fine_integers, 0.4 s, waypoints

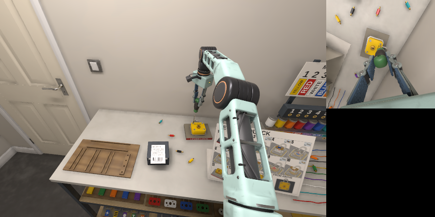R 725 33 255, 4 1 -100, 75 66 4, 31. Base. Camera 5 146 774, 77 10 -63, 13 -99 0
72501,3254,25505,12794,28291,390,3076,0,0,0

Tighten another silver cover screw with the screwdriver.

72469,3229,24787,19258,24416,519,2,-4,15,4
